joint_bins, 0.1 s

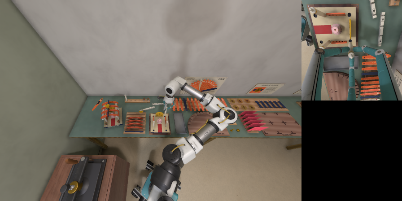R joints 75 124 -58 111 -76 94 -97, 257 -570 178, 4 -4 -100, -2 -100 4, 10, tips 0 -13 199, 8 4 199, -10 6 199. Torso joints 249. Base. Head -59 53. Camera 126 -74 964, 31 -51 -80, -86 -51 0

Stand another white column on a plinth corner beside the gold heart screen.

128 128 121 130 125 121 127 0 128 128 128 128 128 128 128 128 128 128 128 128 128 128 128
